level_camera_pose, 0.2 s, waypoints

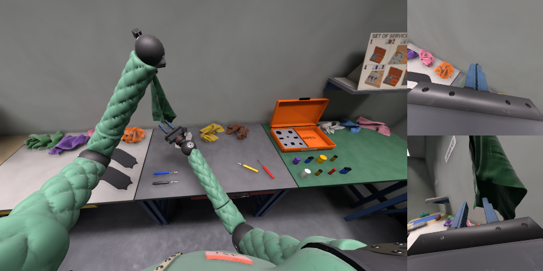R -235 512 620, -73 -38 56, 61 0 79, 34. L -245 215 664, -36 50 79, 91 -1 42, 2. Base. Head -5 44. Camera 1582, 0 70 71, 100 0 0
R441628405427462556561500579034 L439554416464550579591499542002 B500500500 E500500

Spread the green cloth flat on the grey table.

R440628406426463557561500579034 L439554416464550579591500542000
